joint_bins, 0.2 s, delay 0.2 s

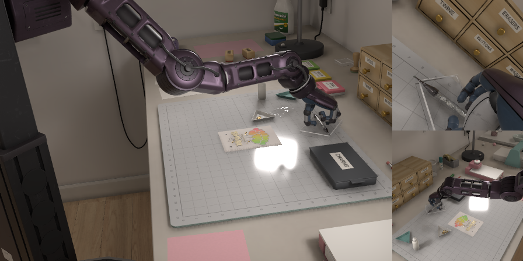R joints 16 33 14 62 8 -55 31, 465 -530 15, 0 0 -100, 64 -77 0, 12, tips 14 21 90, 14 56 91, 5 36 61, -8 34 54, -18 33 49. Torso joints 758. Camera -524 -959 544, 68 58 -44, 62 -78 -8

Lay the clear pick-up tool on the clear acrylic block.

121 132 132 153 132 107 129 77 127 120 129 127 135 128 128 128 129 128 128 130 128 128 129 128
